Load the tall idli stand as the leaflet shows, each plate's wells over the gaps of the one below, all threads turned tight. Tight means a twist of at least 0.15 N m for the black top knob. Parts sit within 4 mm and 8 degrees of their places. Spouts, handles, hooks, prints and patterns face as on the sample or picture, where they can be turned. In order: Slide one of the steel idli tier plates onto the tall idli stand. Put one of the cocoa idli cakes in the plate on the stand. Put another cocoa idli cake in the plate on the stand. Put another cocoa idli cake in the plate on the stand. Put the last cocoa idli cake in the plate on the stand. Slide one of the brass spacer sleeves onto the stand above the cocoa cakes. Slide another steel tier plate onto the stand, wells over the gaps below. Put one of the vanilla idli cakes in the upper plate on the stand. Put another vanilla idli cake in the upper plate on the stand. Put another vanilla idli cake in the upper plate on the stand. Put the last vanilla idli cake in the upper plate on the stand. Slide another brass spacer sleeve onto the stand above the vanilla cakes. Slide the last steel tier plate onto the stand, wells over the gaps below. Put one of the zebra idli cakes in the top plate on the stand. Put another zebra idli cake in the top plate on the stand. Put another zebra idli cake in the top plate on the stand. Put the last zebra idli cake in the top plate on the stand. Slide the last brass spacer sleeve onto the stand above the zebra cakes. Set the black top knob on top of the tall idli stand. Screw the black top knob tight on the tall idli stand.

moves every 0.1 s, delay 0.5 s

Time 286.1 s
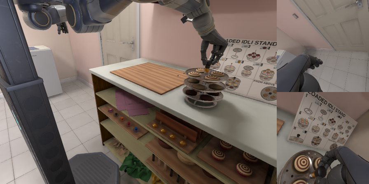C526 R578540403501600500595499531020t514529624i524564625m505564624r490542556l478542551e507478331 L357516546500600500499500400096t515512623i521394624m504394625r487393622l472396602e426480505

R499504499499509500500
R499504499499506500500
hold
hold
R499504499500502501500
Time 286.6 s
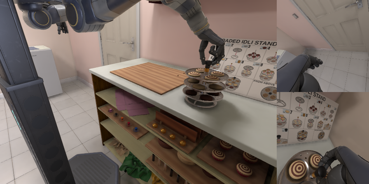C526 R578540403500600501599500485020t514529624i524564625m505564624r490542556l478542551e513477338 L358517546500600500499500400096t515512623i521394624m504394625r487393622l472396602e426480505

R499504499500505501500
R499504499500510500500
R499504499500515500500
R499504500500520500500t506532486i498484494r500501500
R499504500500523501500
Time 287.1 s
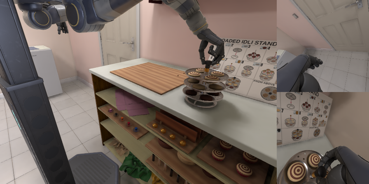C526 R578540403501600500597499476020t514529624i524564625m505564624r490542556l478542551e515476340 L358516546500600500499500400096t515512623i521394624m504394625r487393622l472396602e426480505

R499504499500525501500
R499504500500525500500
R499504500500522500500
R499504500500518501500
R499504499500512501500
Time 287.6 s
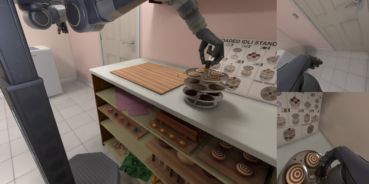C526 R578540403501600500589499455020t514529624i524564625m505564624r490542556l478542551e519477345 L358516546500600500499500400096t515512623i521394624m504394625r487393622l472396602e426480505

R499504499500507500500
hold
hold
R500504500500498501500t504525492i497487496m500489496
R500504500500496501500t501509498i499496499m500496499
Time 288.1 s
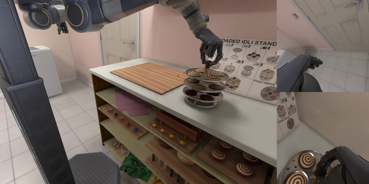C526 R578540403500600500563500423020t515529624i524564625m506564624r490543556l478542551e525479355 L358516546500600500499500400096t515512623i521394624m504394625r487393622l472396602e426480505

R499504499500492500500t500499500i500501500m500501500
R499504500501486500500t500498500i501502500m500502500
R499503500501477501500t500497500i501503500m500503500e490497481
R499501499500469500500t500497500i500503500m500504500
R499498499500462499500t500496500i499504500m500505500r500498503l500498504e481499469
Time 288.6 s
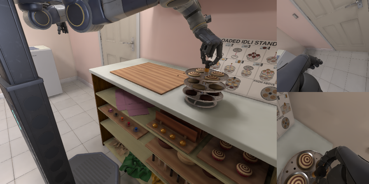C526 R578540403500600500560499420020t515529624i524565625m506564624r490543556l478542551e525479356 L357516546500600500499500400096t515512623i521394624m504394625r487393622l472396602e426480505

R498498499500458500500m501503500r500498506l500499503
R498497499500456500500r500498506l501498505e476507466
R498498499501456500500r500500502
R499498499501457500500r500500502l500500502e479514474
R500498499501459500500r500500502l500500502
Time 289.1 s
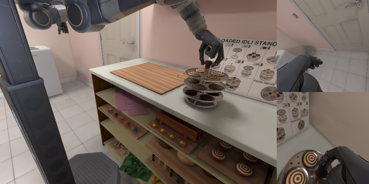C526 R578541403500600500583500445028t515525624i525568625m505568625r490543556l478542551e521478348 L358516546500600500499500400096t515512623i521394624m504394625r487393622l472396602e426480505

R500498499501460499500
R499499499500460499500r500500502l500500502
R499498499500460500500r500500502l500500502
R499498499500459500500e511522509
R499499500500459499500
